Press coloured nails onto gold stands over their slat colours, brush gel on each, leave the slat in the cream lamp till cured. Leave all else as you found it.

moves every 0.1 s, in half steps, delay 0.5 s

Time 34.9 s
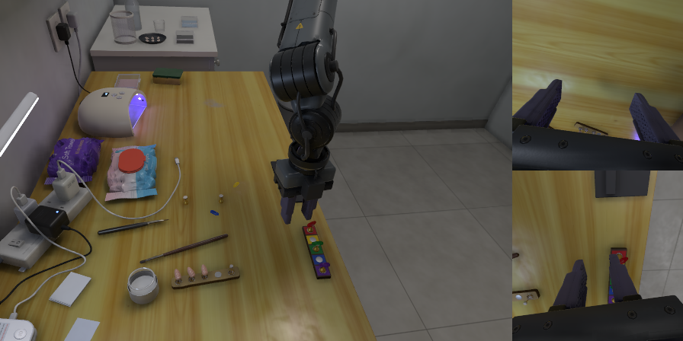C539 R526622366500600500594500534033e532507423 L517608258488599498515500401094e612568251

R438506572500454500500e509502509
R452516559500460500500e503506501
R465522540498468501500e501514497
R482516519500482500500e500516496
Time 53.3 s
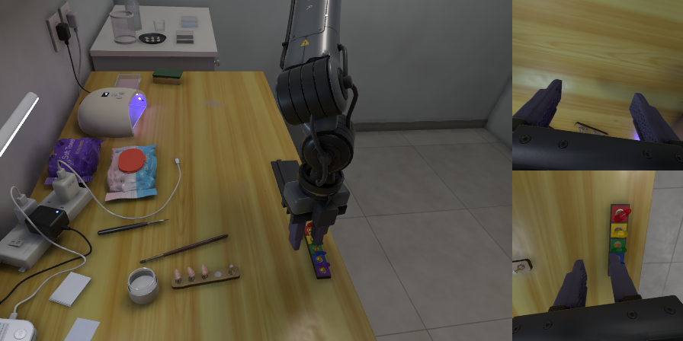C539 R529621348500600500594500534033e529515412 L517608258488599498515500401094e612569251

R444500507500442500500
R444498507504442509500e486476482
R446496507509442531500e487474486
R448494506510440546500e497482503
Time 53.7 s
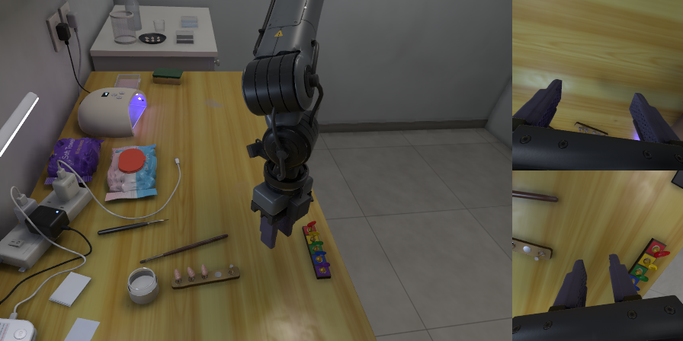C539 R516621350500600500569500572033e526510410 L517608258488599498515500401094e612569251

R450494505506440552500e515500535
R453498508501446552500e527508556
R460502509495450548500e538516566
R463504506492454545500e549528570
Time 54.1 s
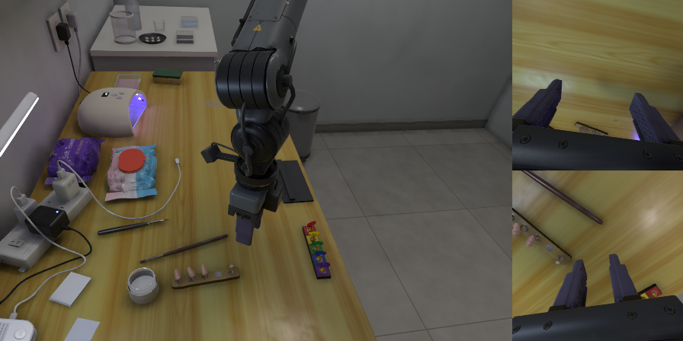C539 R503621351494600502531500595033e523505406 L516607258488599498515500401094e612569251

R468510508487462545500e549542557
R471518509484468542500e548554538
R478514510487478534500e536546521
R490504507493490518500e519526509
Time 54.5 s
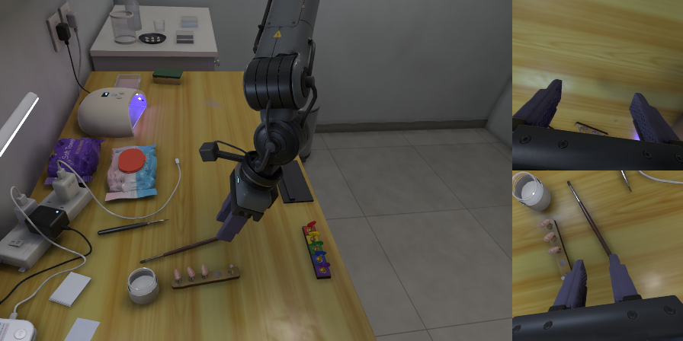C539 R492620352457590494487500599033e525504411 L517608258488599498515500401094e612568251

R496500502e506508504
hold
hold
hold
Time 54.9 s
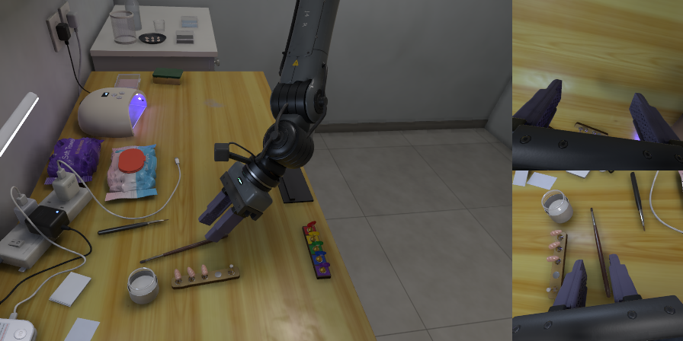C539 R485623354437572472460500592033e534512423 L517607258488599498515500401094e612569251

hold
R502502499
hold
hold
hold
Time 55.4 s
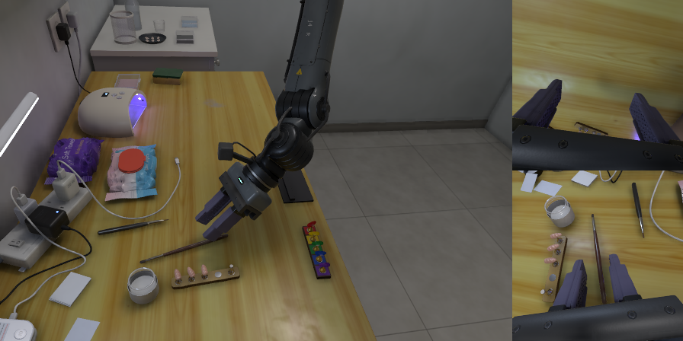C539 R484623354434568469458499591033e537515424 L517607258488599498515500401094e612569251

R497516499500500500487e507516497
R497532497e515532493
R499532498e515532493
R500522500e512522497
R501514502e509516500
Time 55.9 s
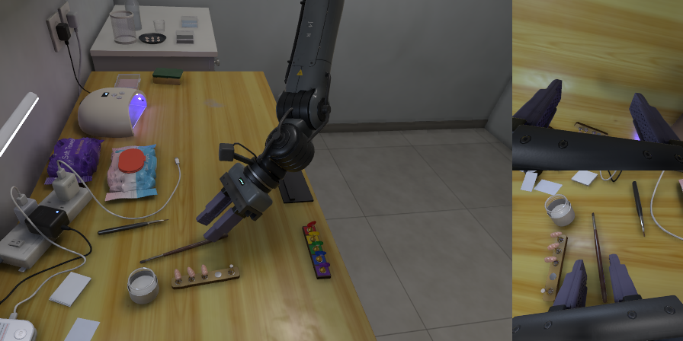C539 R485624354434568469458500591033e537515424 L517607258488599498515500401094e612569251

R500508500500502500500e507512501
R500504500
hold
hold
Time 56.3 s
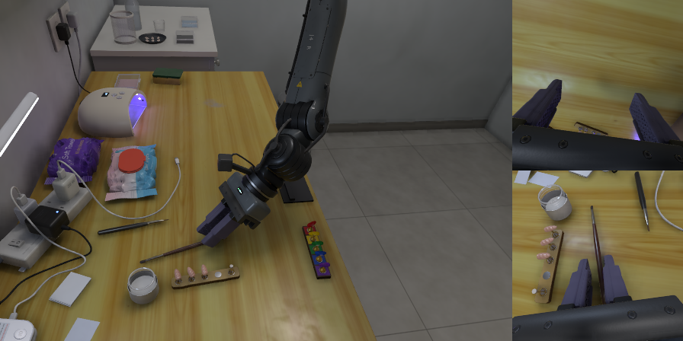C539 R484629354434568469458500591020e539521423 L517608258488599498515500401094e612568251

R500502500500500500480
hold
hold
hold
hold
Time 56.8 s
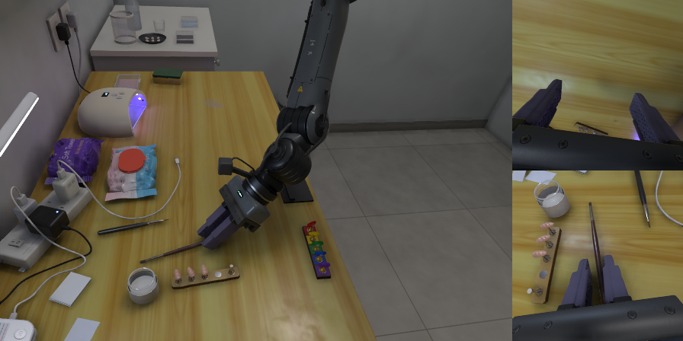C539 R484631354434568470458500591020e540523423 L517607258488599498515500401094e612569251

hold
R499500503
R499494503
R499484498501502497500
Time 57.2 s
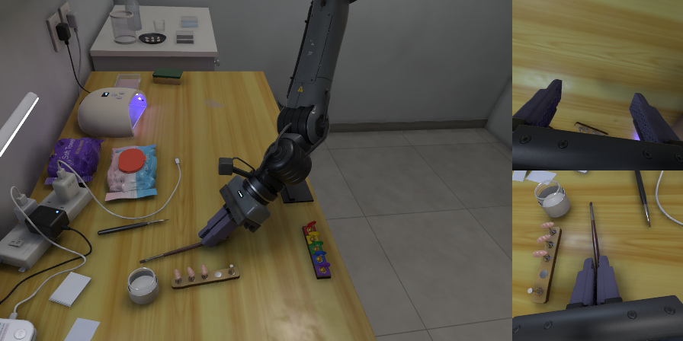C539 R484631354434568470458500591007e540523423 L517608258488599498515500401094e612569251

R501470487504510485500
R503458477507520473500
R500450471512526468500
R497452469511530466500
R494454463507532466500e459490448
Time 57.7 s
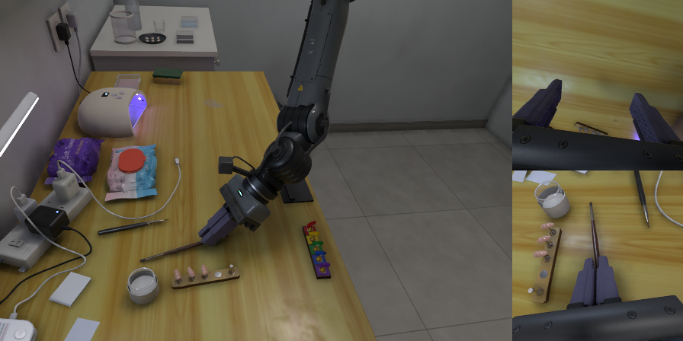C539 R484630354434568470458500591006e541523423 L517608258488599498515500401094e612569251

R493454464507534466500e445482426
R483448462504542461500e438476405
R472440456502552451500e439472387
R464436455498558446500e449470385
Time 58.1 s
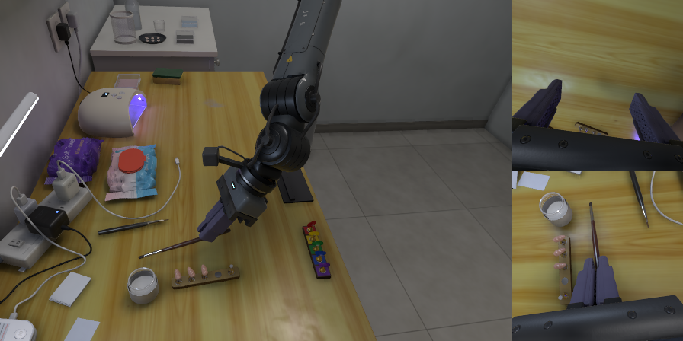C539 R485621349445582484473501596006e537517423 L517608258488599498515500401094e612569251

R462440458492558447500e458462392
R470454461490558463500e469462411
R479468457495558485500e484470435
R485484456498558496500e491486445
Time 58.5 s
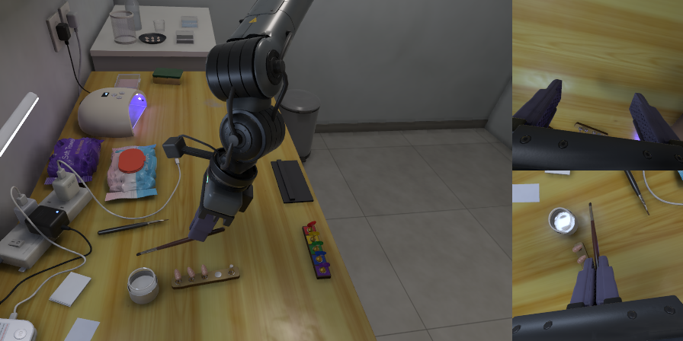C539 R482610340467595499502502600006e527514409 L517608258488599498515500401094e612568251

R482490455500558500500
R481492458500558500500
R478494461500556500500
R476496465501556502500
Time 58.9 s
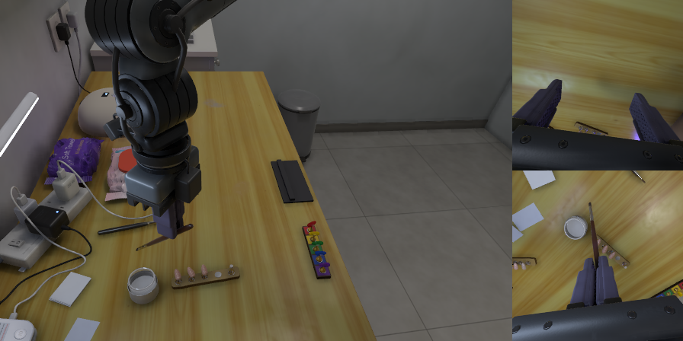C539 R475599332498600500541500591006e518506387 L516607258488599498515500401094e612569251

R474498466501556502500
R478498470500550500500
R482498475500542500500
R489500485501526502500
